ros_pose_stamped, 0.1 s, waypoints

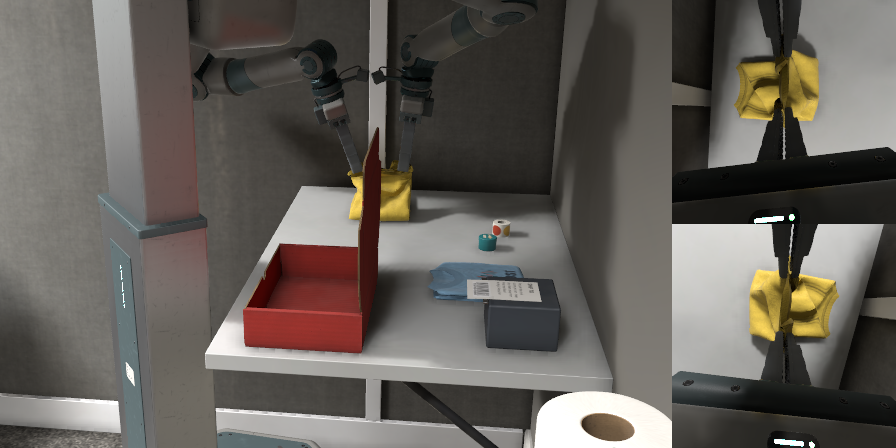R 510 109 116, -5 13 -99, 62 78 7, 4. L 421 169 111, 32 -12 -94, -45 -89 -4, 5. Base. Camera -585 -1430 634, 48 81 -33, 86 -51 0
right_pose: {position: {x: 0.5097, y: 0.1090, z: 0.1159}, orientation: {x: -0.326, y: -0.943, z: -0.052, w: 0.046}}
right_gripper: {position: 0.0045}
left_pose: {position: {x: 0.4210, y: 0.1689, z: 0.1113}, orientation: {x: 0.957, y: -0.232, z: 0.172, w: 0.019}}
left_gripper: {position: 0.0046}
base: {forward: 0.0000, left: 0.0000, turn_left: 0.000}

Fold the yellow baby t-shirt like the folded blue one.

right_pose: {position: {x: 0.5088, y: 0.1097, z: 0.1163}, orientation: {x: -0.326, y: -0.943, z: -0.049, w: 0.050}}
right_gripper: {position: 0.0066}
left_pose: {position: {x: 0.4204, y: 0.1686, z: 0.1112}, orientation: {x: 0.957, y: -0.236, z: 0.167, w: 0.020}}
left_gripper: {position: 0.0000}
base: {forward: -0.0001, left: -0.0003, turn_left: -0.001}
